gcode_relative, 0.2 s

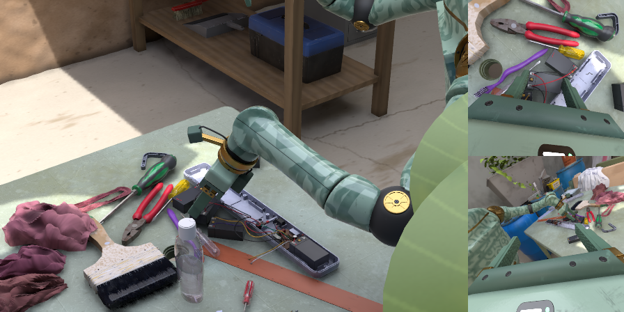R 551 -143 287, -15 98 -16, 97 11 -22, 110. L 630 297 40, 51 -14 -85, -23 -97 2, 65. Camera 351 1453 870, 16 -84 -53, -99 -17 -3

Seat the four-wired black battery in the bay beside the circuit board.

T2 G91 G1 X-2.1 Y-2.0 Z13.2 A0.1 B-0.3 C2.5 S55.0
